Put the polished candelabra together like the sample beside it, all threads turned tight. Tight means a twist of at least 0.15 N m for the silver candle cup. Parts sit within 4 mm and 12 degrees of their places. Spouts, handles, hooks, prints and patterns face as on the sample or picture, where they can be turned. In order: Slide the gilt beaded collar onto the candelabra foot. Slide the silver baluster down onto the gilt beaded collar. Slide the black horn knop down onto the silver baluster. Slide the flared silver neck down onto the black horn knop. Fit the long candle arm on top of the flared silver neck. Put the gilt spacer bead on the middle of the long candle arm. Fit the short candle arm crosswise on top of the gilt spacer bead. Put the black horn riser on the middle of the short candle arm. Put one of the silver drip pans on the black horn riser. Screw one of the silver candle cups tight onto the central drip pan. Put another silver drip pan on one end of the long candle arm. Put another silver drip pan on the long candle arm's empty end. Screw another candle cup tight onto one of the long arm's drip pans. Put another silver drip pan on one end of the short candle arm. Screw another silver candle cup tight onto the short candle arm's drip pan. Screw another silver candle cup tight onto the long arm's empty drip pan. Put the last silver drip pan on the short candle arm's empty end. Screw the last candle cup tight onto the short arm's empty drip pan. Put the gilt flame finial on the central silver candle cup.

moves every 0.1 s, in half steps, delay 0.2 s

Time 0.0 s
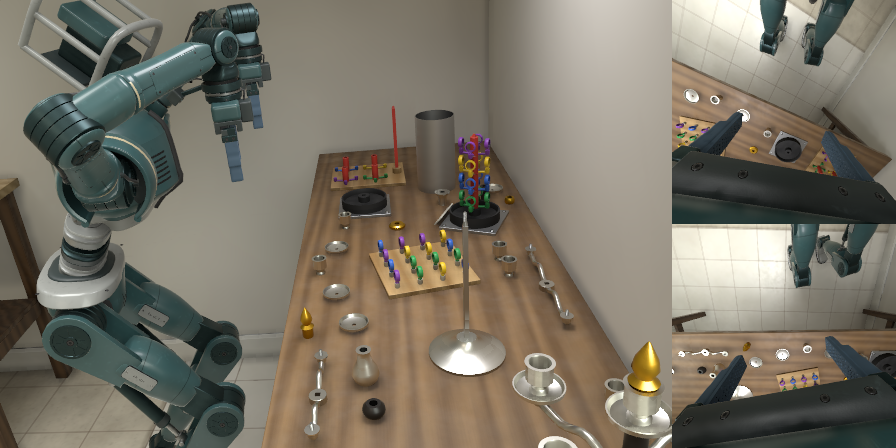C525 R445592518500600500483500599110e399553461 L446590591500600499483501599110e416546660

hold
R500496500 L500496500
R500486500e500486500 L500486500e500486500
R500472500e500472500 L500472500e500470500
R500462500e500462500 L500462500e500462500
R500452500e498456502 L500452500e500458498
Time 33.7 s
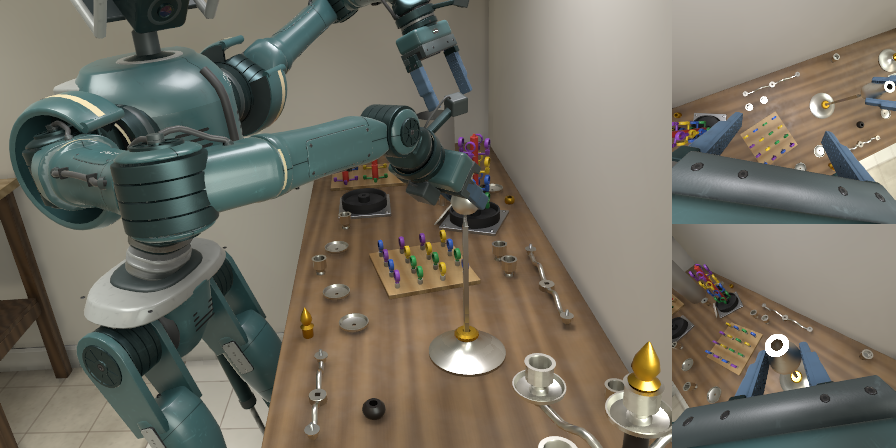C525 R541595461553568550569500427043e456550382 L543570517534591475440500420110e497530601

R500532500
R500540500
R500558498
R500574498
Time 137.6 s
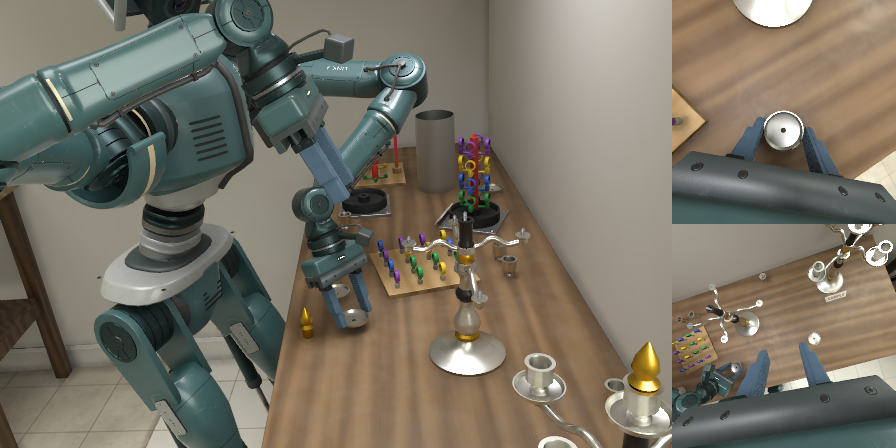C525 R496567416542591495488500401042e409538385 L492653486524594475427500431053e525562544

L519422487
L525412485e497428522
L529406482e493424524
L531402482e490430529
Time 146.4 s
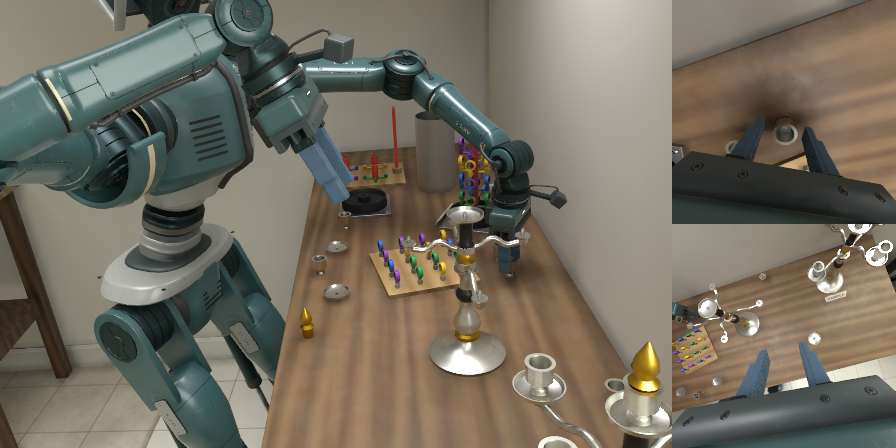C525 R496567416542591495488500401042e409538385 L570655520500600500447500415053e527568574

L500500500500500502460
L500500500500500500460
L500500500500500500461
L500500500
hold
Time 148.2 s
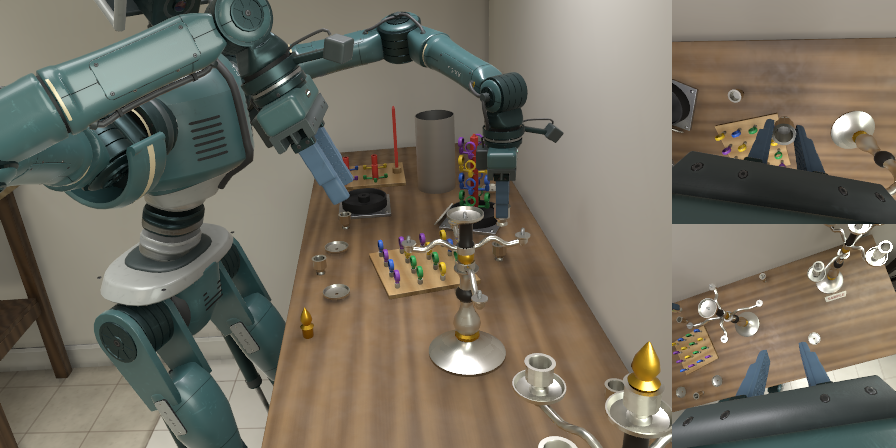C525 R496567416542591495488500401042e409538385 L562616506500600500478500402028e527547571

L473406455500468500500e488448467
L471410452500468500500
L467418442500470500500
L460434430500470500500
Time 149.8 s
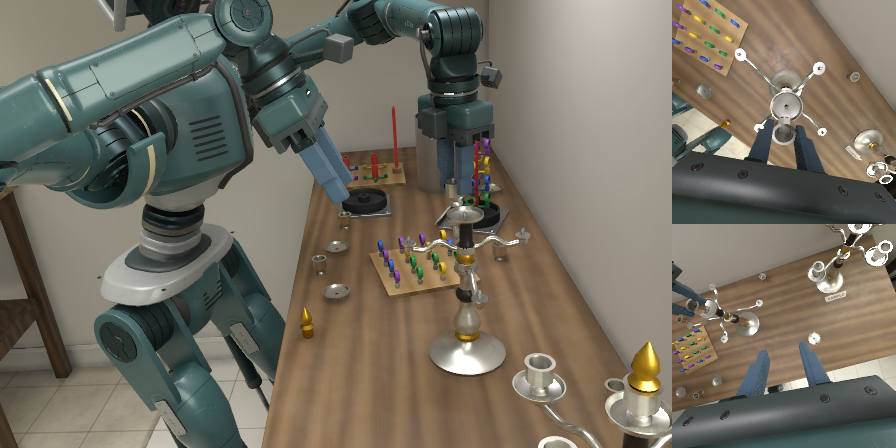C525 R496567416542591495488500401042e409538385 L534588458500600500547500412028e515532531

hold
hold
L514508507
L525516513
L521520511
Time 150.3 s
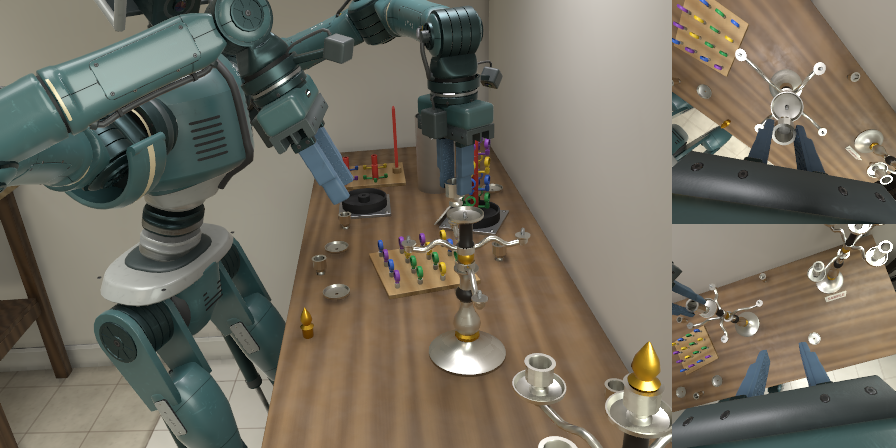C525 R496567416542591495488500401042e409538385 L534588458500600500547500412028e515533532

L508518504
L502516500
L500514500
L500510500
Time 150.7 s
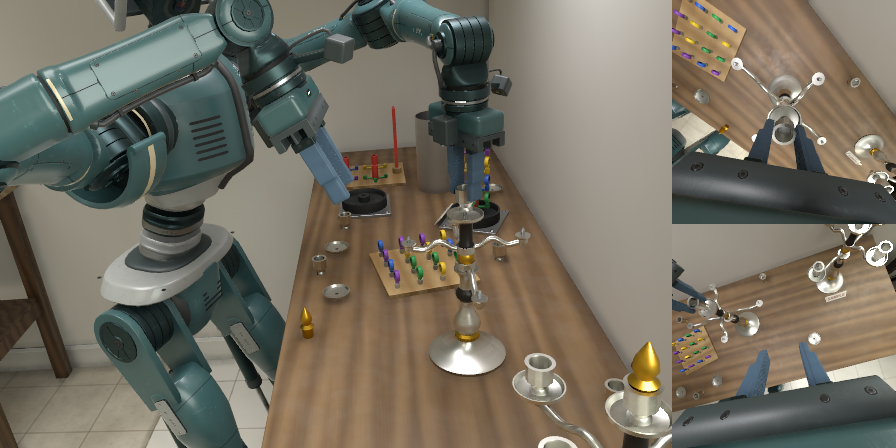C525 R496567416542591495488500401042e409538385 L538592460500600500547500412029e516535532

hold
hold
L500500500500544500500
L500500500500586500500
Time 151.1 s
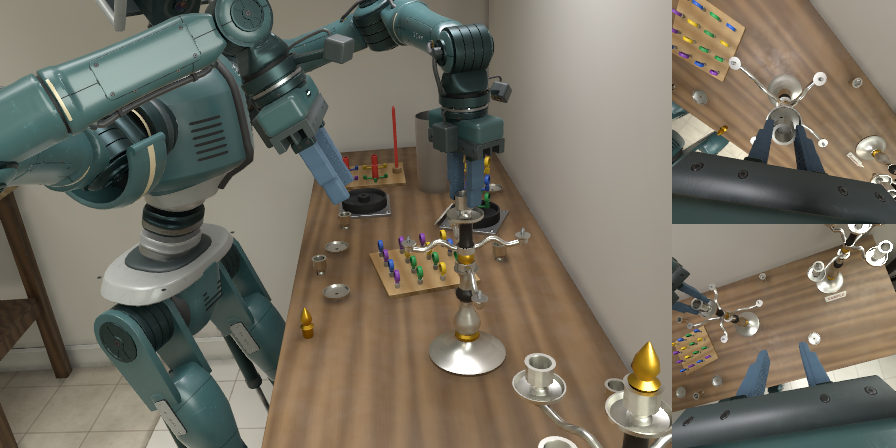C525 R496567416542591495488500401042e409538385 L538594460500600500547501412028e516535532

L500500502500600500500
L500500502500602500500
L500500502500602502500
L500500502500602502500e502504502
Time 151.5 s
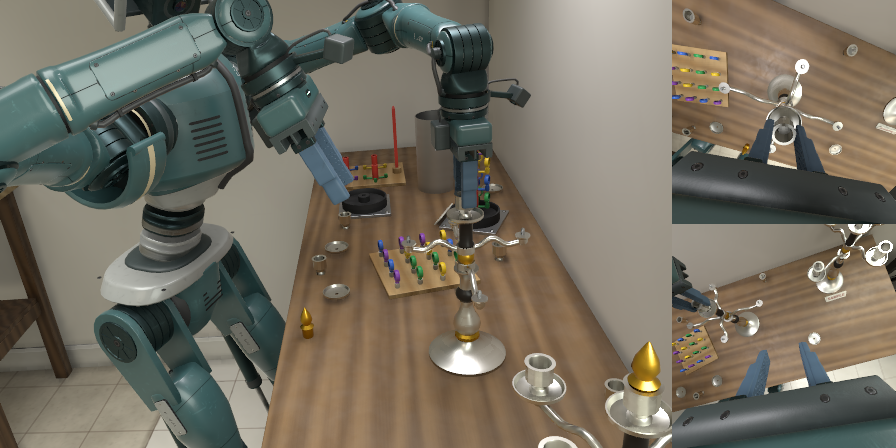C525 R496568416542591495488500401042e409538385 L538594460500600500487500401028e518538533

L500500502500602502500
L500500502500602502500
L500500504500602502500
L502500504500602502500
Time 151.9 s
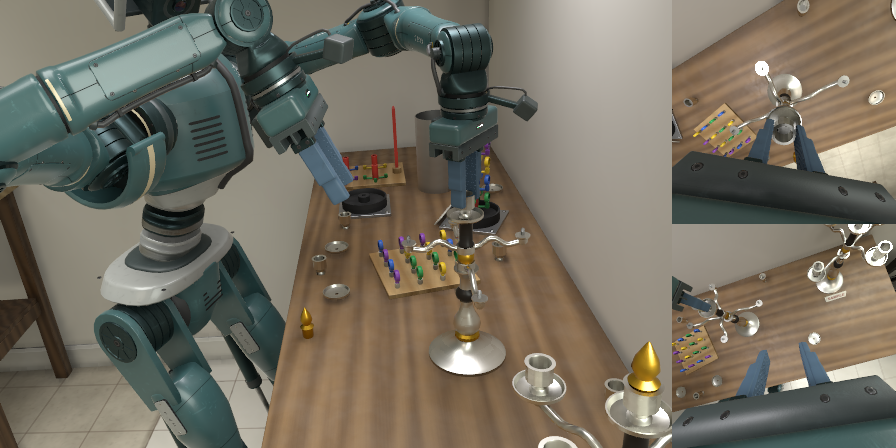C525 R496567416542591495488500401042e409538385 L538594460500600500421500439028e518539533

L502500504500602502500
L502500504502602502500
L502500504502602502500
L502500502502602502500
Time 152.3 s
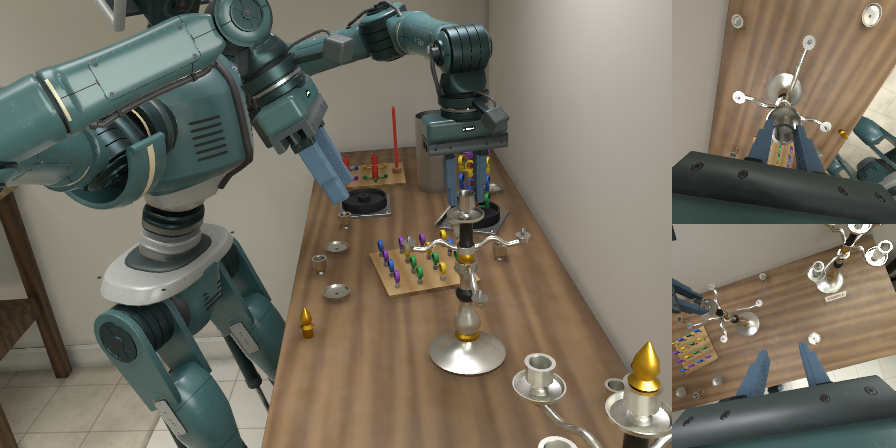C525 R496567416542591495488500401042e409538385 L537594460501600500401501512028e519541533

L502500504502602502500
L502500504502602502500
L502500504502602502500
L502500504502602502500
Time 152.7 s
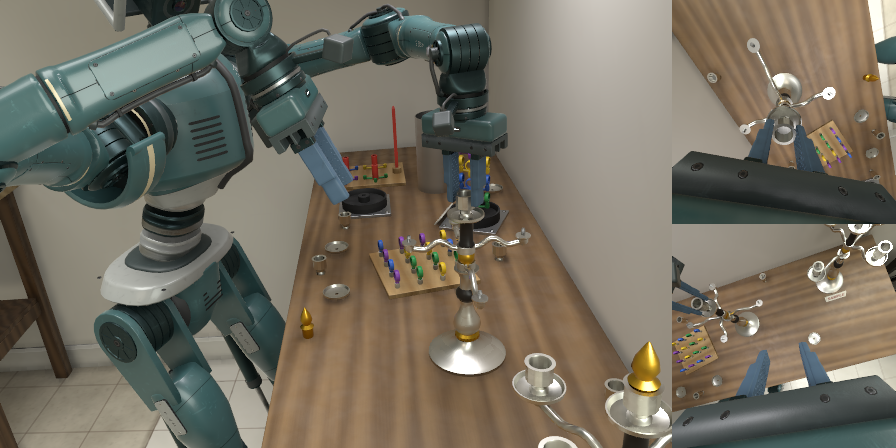C525 R496567416542591495488500401042e409538385 L537594460501600499439501579028e520543534

L504500504504602502500
L504500502504602500500
L504500502504602500500
L504500502502602500500
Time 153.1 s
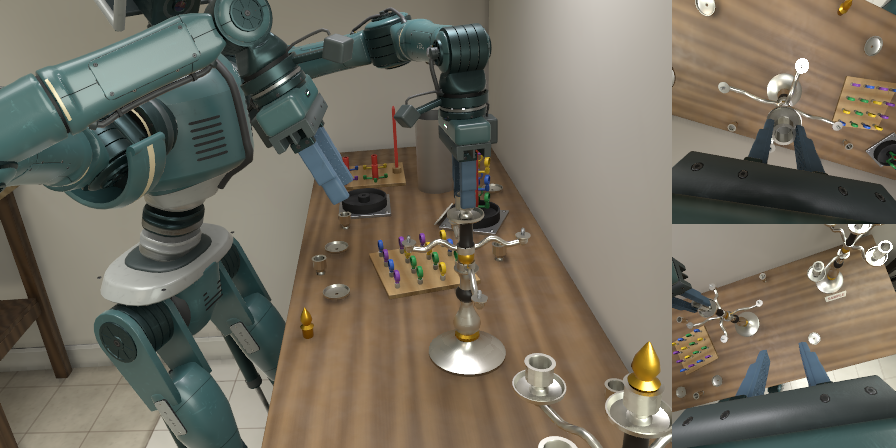C525 R496567416542591495488500401042e409538385 L537594460500600499513501599028e520545534

L504500502502600500500
L504500502502594500500
L504500502502560498500
hold
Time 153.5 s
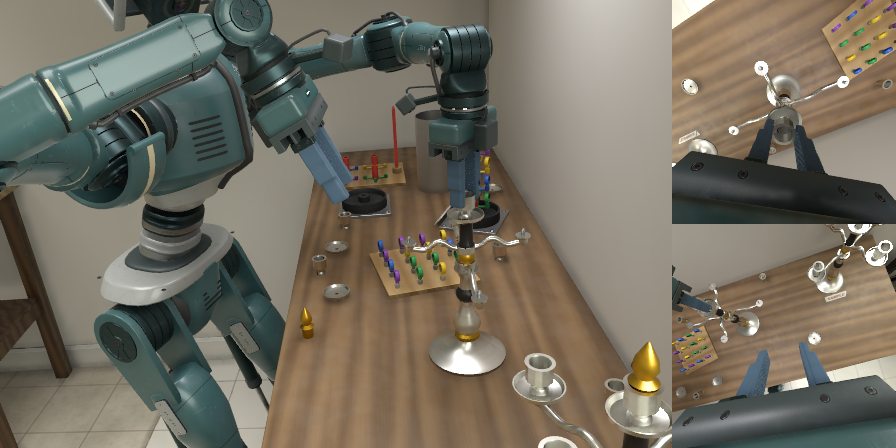C525 R496567416542591495488500401042e409538385 L537594460499600499578501562028e520546534

hold
hold
L504500500502500498511
hold
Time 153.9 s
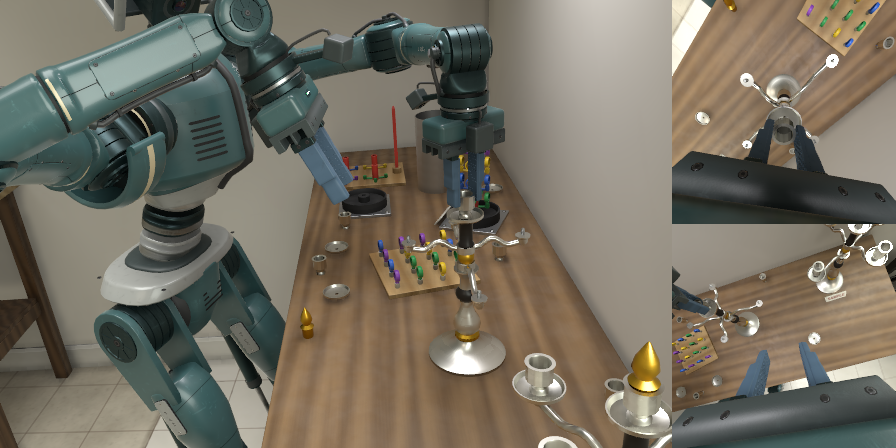C525 R496567416542591495488500401042e409538385 L537594460499600500588501547028e520546534

hold
L500500500500498500500
L500500500500474500500
L500500500500432500500e498490502
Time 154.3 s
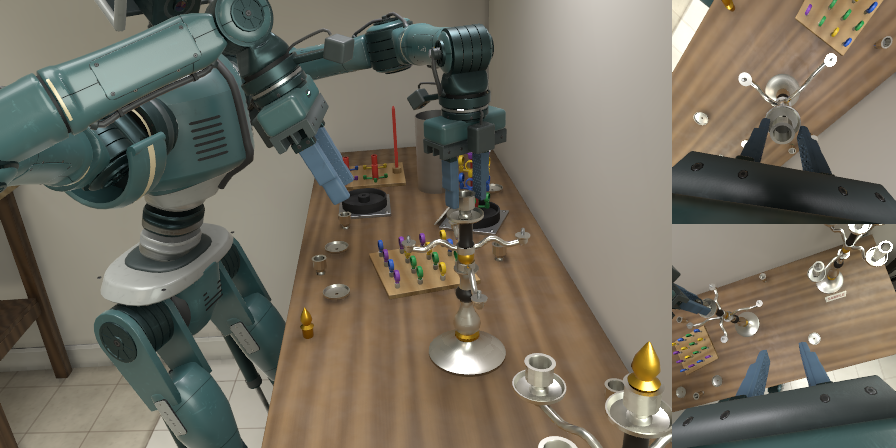C525 R496567416542591495488500401042e409538385 L538594460500600500588500547039e520546533

L500500500500404498500
L500500500500396498500
L500500500498396500500
L500498500498394500500
